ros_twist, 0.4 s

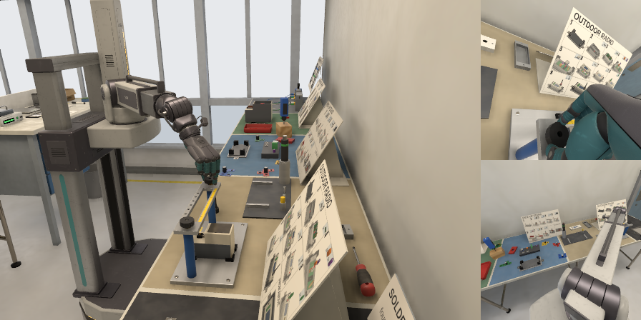R 530 -503 171, 0 2 -100, 80 -60 -1, 9, tips 14 26 122, 16 68 123, 7 32 77, -8 29 70, -16 30 61. Base. Camera 771 -1476 587, -14 93 -34, 99 14 -3

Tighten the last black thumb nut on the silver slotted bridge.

twist: {linear: {x: -0.001, y: 0.000, z: 0.000}, angular: {x: 0.00, y: 0.02, z: -2.05}}
gripper: {position: 0.000}
thumb: {thumb_x: 0.002, thumb_y: -0.003, thumb_z: -0.001}
index: {index_x: 0.000, index_y: 0.000, index_z: 0.000}
middle: {middle_x: 0.000, middle_y: -0.001, middle_z: -0.009}
ring: {ring_x: 0.001, ring_y: -0.001, ring_z: -0.009}
little: {little_x: -0.002, little_y: 0.002, little_z: -0.004}
cmd_vel: {linear: {x: 0.000, y: 0.000}, angular: {z: 0.000}}
